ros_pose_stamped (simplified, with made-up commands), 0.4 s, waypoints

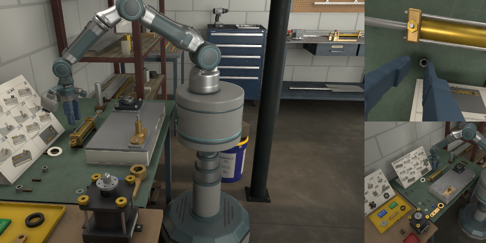R 608 273 876, -2 -2 -100, 12 99 -2, 28. Base. Camera -32 1458 1441, 11 -91 -41, -99 -12 0
pose: {position: {x: 0.6084, y: 0.2735, z: 0.8765}, orientation: {x: -0.058, y: -0.998, z: 0.009, w: 0.008}}
gripper: {position: 0.0278}
base: {forward: 0.0000, left: 0.0000, turn_left: 0.000}

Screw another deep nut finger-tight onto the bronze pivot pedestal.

pose: {position: {x: 0.6071, y: 0.2788, z: 0.8650}, orientation: {x: -0.005, y: -1.000, z: 0.005, w: 0.004}}
base: {forward: 0.0001, left: 0.0000, turn_left: 0.000}
